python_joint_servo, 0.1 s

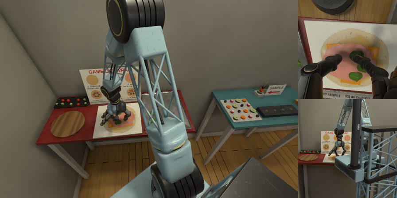R joints 13 29 12 125 -19 29 -45, 573 -39 71, -2 -5 -100, 51 86 -6, 26, tips 0 -25 176, 30 125 157, 0 24 179, -30 125 157. Torso joints 586. Base. Camera 4 155 839, 56 -43 -71, -60 -80 0
arm.servo_j([0.226, 0.513, 0.210, 2.182, -0.331, 0.501, -0.783])
arm.gripper.move(0.026)
arm.move_thumb(0.000, -0.025, 0.176)
arm.move_index(0.030, 0.125, 0.157)
arm.move_middle(0.000, 0.024, 0.179)
arm.move_ring(-0.030, 0.125, 0.157)
torso.move(0.586)
base.move(0.000, 0.000, 0.000)

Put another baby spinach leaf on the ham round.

arm.servo_j([0.332, 0.455, 0.229, 2.274, -0.345, 0.455, -0.901])
arm.gripper.move(0.029)
arm.move_thumb(0.000, -0.027, 0.176)
arm.move_middle(0.000, 0.026, 0.178)
